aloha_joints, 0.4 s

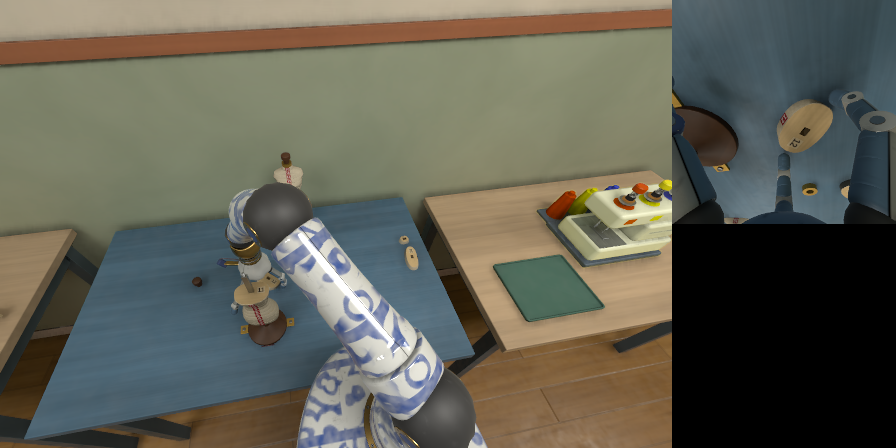R joints -37 54 -3 89 4 37 73, 480 299 19, 0 0 -100, 76 -65 0, 142, tips 0 -111 127, 55 32 147, -55 32 147. Torso joints 542. Base. Camera 17 139 803, 65 -10 -76, -15 -99 0
[-0.653, 0.947, -0.048, 1.558, 0.064, 0.643, 1.281, 1.00, 0.000, -0.111, 0.127, 0.055, 0.032, 0.147, -0.055, 0.032, 0.147, 0.542, 0.000, 0.000, 0.000]

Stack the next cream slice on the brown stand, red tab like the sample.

[-0.653, 0.951, -0.047, 1.559, 0.064, 0.635, 1.281, 0.96, 0.000, -0.111, 0.127, 0.047, 0.027, 0.147, -0.047, 0.027, 0.147, 0.542, 0.000, 0.000, 0.000]
